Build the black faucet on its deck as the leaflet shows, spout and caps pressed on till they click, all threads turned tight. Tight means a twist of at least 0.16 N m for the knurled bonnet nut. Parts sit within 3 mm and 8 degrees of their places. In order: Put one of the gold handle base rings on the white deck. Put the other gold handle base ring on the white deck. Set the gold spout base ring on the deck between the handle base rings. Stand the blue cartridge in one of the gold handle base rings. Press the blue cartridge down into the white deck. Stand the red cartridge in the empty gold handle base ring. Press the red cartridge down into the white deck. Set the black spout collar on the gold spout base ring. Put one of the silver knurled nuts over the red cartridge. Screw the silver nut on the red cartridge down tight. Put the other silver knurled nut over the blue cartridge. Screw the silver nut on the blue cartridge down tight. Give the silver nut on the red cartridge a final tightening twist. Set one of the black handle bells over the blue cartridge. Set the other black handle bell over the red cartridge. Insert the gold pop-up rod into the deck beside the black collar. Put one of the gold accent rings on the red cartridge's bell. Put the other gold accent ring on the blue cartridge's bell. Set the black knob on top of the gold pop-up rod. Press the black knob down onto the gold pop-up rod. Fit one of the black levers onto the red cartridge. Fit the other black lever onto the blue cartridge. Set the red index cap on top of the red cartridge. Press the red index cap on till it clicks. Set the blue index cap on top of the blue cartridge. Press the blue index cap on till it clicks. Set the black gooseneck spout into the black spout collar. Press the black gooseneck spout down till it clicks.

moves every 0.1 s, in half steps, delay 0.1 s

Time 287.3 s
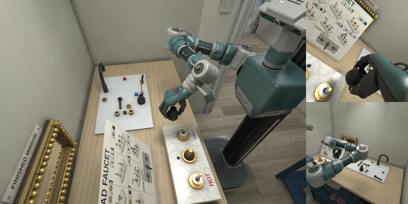C547 R520632354498600499401498486042t515517624i524574625m506574625r490542556l478542551e527592438

R534492477502500500500
R517504490
hold
R502500499
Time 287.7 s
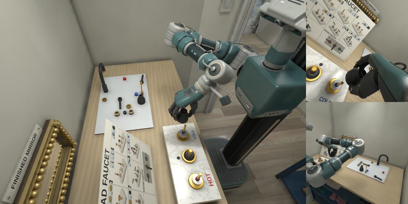C547 R528629349498600500401498486042t515517624i524574625m506574625r490542556l478542551e527584431

hold
R505500497
R510510494498500500500
R519522490
R523534489498500501500
